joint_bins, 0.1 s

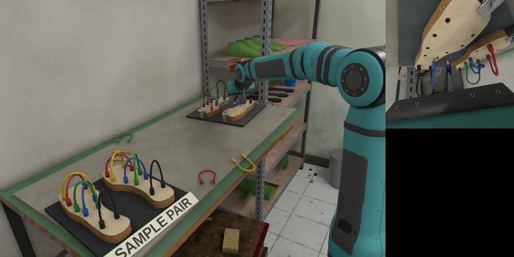R joints 36 -2 105 -8 30 11, 647 -444 92, 54 -48 -69, 66 75 0, 10. Camera 47 670 490, 56 -73 -39, -81 -58 -6

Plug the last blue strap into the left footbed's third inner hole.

128 128 128 128 128 128 0
